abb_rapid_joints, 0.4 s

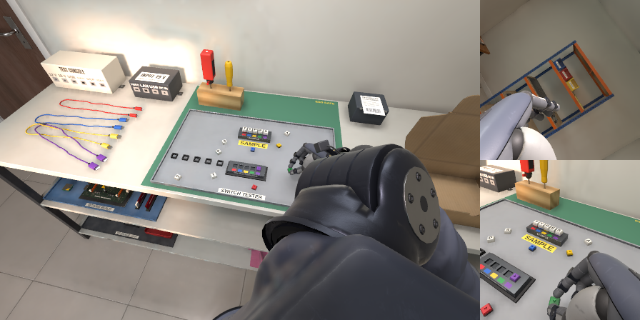R joints -49 10 58 125 63 -53 21, 234 -499 921, 41 34 -85, 63 -77 -1, 1, tips 15 36 124, 16 59 126, 7 44 67, -10 41 60, -21 40 55. L joints 45 22 -9 129 -15 -83 116, 580 296 1396, 96 -24 13, -24 -97 -3, 96, tips 15 12 123, 21 -106 124, 4 -106 125, -13 -107 122, -28 -104 102. Torso joints 773. Base. Head -52 50. Camera 97 -61 1480, 39 -50 -77, -79 -61 0
T_ROB_R: MoveAbsJ [-48.9,10.4,57.7,125.2,63.0,-53.4,21.4], vmax, fine, tool0;
T_ROB_R: g_MoveTo 1.1;
T_ROB_R: Set_thumb [15.2,35.7,124.2];
T_ROB_R: Set_index [15.9,59.5,125.8];
T_ROB_R: Set_middle [6.7,44.1,67.4];
T_ROB_R: Set_ring [-9.6,41.4,60.4];
T_ROB_R: Set_little [-21.2,40.1,54.9];
T_ROB_L: MoveAbsJ [44.8,22.0,-8.9,129.3,-15.4,-83.1,115.9], vmax, fine, tool0;
T_ROB_L: g_MoveTo 96.0;
T_ROB_L: Set_thumb [15.0,12.0,123.1];
T_ROB_L: Set_index [21.1,-105.6,124.2];
T_ROB_L: Set_middle [4.0,-106.2,125.3];
T_ROB_L: Set_ring [-12.6,-106.9,121.5];
T_ROB_L: Set_little [-28.2,-104.4,102.2];
Set_torso [773.3];
Set_base [0.0,0.0,0.0];
Set_head [-52.1,50.4];

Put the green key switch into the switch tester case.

T_ROB_R: MoveAbsJ [-35.8,11.1,42.1,131.9,26.2,-59.7,53.2], vmax, fine, tool0;
T_ROB_R: g_MoveTo 0.5;
T_ROB_R: Set_thumb [15.4,40.1,123.0];
T_ROB_R: Set_index [15.8,55.4,124.5];
T_ROB_R: Set_middle [6.7,44.1,68.4];
T_ROB_R: Set_ring [-9.6,41.5,60.2];
T_ROB_R: Set_little [-20.9,40.1,54.9];
T_ROB_L: MoveAbsJ [45.0,22.0,-8.9,129.2,-15.4,-83.2,115.8], vmax, fine, tool0;
Set_torso [772.1];
Set_base [0.1,0.0,0.0];
